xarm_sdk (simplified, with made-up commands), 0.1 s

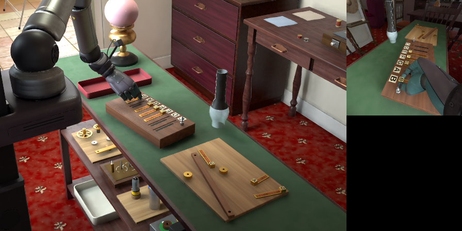R 507 258 57, 54 6 -84, 8 -100 -1, 4, tips 16 33 124, 16 59 125, 7 45 62, -10 42 56, -22 41 51. Base. Camera -311 -1161 940, 49 71 -51, 83 -56 2
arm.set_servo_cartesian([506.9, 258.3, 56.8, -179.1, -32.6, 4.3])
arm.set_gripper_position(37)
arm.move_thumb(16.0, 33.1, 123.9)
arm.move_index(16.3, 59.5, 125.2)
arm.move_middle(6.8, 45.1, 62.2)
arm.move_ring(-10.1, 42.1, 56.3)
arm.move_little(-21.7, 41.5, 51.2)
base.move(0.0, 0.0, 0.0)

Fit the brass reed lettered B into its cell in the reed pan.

arm.set_servo_cartesian([506.6, 258.1, 61.9, -179.1, -32.5, 4.3])
arm.set_gripper_position(71)
arm.move_thumb(15.8, 30.2, 123.9)
arm.move_index(16.0, 62.2, 125.1)
arm.move_ring(-10.6, 41.7, 56.8)
arm.move_little(-21.3, 41.5, 51.1)
base.move(-0.1, 0.1, 0.0)
